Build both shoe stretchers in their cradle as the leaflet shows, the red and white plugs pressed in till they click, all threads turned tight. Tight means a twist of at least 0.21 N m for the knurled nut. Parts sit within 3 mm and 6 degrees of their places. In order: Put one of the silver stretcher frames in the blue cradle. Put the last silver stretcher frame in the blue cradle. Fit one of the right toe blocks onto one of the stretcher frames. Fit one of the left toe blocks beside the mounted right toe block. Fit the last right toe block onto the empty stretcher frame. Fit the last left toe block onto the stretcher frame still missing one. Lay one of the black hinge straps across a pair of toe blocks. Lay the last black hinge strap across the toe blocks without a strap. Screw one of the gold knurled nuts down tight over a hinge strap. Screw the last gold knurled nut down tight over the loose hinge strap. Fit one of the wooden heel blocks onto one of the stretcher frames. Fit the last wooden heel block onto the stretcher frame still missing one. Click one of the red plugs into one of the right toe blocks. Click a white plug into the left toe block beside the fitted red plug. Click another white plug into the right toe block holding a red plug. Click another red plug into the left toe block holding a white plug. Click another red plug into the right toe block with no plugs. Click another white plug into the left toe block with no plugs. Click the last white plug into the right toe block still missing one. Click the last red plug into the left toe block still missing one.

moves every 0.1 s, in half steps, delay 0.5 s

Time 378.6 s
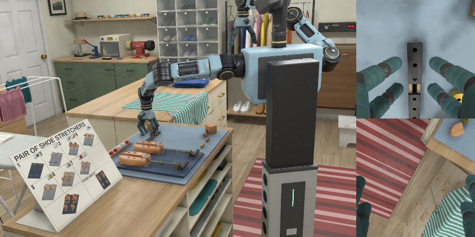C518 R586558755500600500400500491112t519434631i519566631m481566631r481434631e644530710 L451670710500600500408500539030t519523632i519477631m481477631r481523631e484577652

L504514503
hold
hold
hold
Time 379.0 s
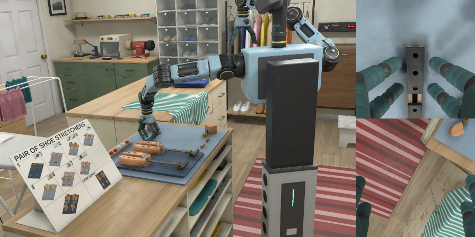C518 R586558755500600500400500491112t519434631i519566631m481566631r481434631e644530710 L451674710500600500408500539030t519523632i519477631m481477631r481523631e484580654

Lt500494500i500505501m500506500r500494500
Li500510501
Lt500494500i500505500m500506500r500494500
Lt500494500i500506500m500506500r500494500
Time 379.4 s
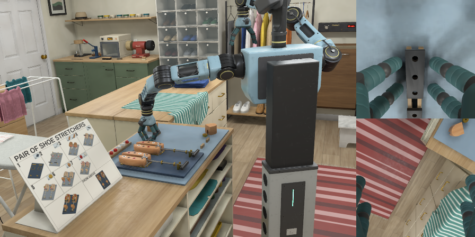C518 R586558755500600500400500491112t519434631i519566631m481566631r481434631e644530710 L451675710500600500408500539030t519523632i519477631m481477631r481523631e484580654

Lt500497499i500505498m500503499r500497499
Lt500495497i500510496m500508496r500493497
Lt500492496i500515494m500513494r500488495
Lt500491496i500515494m500514494r500487494
Lt500491497m500513496r500487495
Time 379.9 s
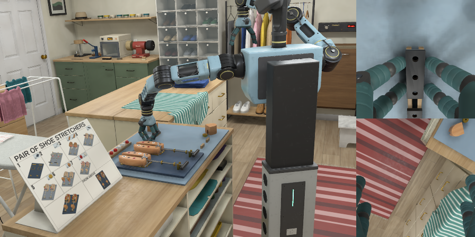C518 R586558755500600500400500491112t519434631i519566631m481566631r481434631e644530710 L451675710500600500408500539018t519517632i519482632m481482632r481517632e484580654

hold
hold
L504490503
L504476503
L504454503
